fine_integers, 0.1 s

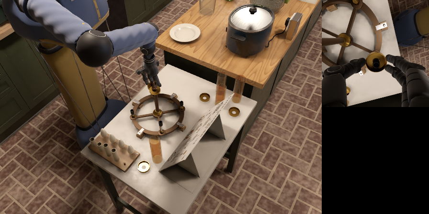R 553 -68 120, 0 1 -100, -86 51 0, 52, tips 0 -37 176, 15 37 178, -15 38 178. Base. Camera 1180 -1000 1255, -34 54 -77, 88 46 -7
55310,-6827,12034,-15546,27287,89,5172,0,-3714,17621,1517,3661,17790,-1517,3754,17820,0,0,0

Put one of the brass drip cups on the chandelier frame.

55340,-6729,8406,-15583,27344,69,3703,0,-2988,17468,1517,3240,17720,-1517,3194,17648,0,2,-1
